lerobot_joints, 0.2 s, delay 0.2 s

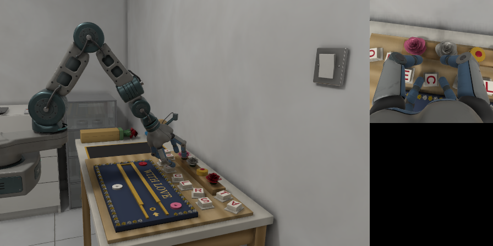R joints -17 23 23 128 -9 -6 121, 669 53 71, 57 9 -82, -46 -79 -40, 63, tips 0 -41 157, 41 0 158, 0 41 158, -42 0 158. Torso joints 562. Camera 271 -1071 484, 35 91 -22, 93 -36 3
{"j1.pos": -17.4, "j2.pos": 23.5, "j3.pos": 23.3, "j4.pos": 128.5, "j5.pos": -8.7, "j6.pos": -5.7, "j7.pos": 121.4, "grip.pos": 39, "thumb_x.pos": 0.0, "thumb_y.pos": -41.0, "thumb_z.pos": 157.5, "index_x.pos": 41.3, "index_y.pos": 0.0, "index_z.pos": 157.7, "middle_x.pos": 0.0, "middle_y.pos": 41.3, "middle_z.pos": 157.7, "ring_x.pos": -41.6, "ring_y.pos": 0.0, "ring_z.pos": 157.7, "t1.pos": 561.6}

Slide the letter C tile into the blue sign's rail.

{"j1.pos": -17.5, "j2.pos": 23.3, "j3.pos": 27.1, "j4.pos": 128.2, "j5.pos": -8.7, "j6.pos": -9.4, "j7.pos": 120.7, "grip.pos": 35, "thumb_x.pos": 0.0, "thumb_y.pos": -36.0, "thumb_z.pos": 157.5, "index_x.pos": 35.3, "index_y.pos": 0.0, "index_z.pos": 157.7, "middle_x.pos": 0.0, "middle_y.pos": 35.3, "middle_z.pos": 157.7, "ring_x.pos": -35.6, "ring_y.pos": 0.0, "ring_z.pos": 157.7, "t1.pos": 561.6}
